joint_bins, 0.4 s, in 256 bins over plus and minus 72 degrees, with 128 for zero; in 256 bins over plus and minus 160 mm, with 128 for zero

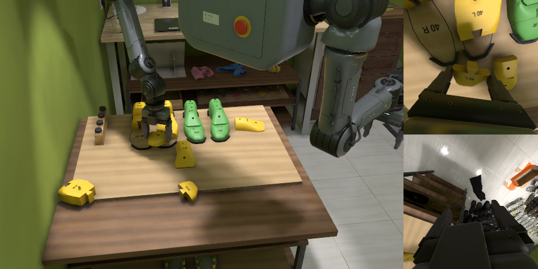R joints -1 0 4 101 1 -100 -5, 425 -276 162, 0 0 -100, 0 -100 0, 94. L joints 4 80 -104 118 12 -37 -68, -3 383 83, 0 0 -100, 45 -89 0, 78. Torso joints 638. Base. Camera -768 -568 892, 61 57 -55, 68 -73 -1

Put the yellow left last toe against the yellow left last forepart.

128 128 128 128 128 128 128 255 136 133 139 128 105 133 174 186 128 128 128 128
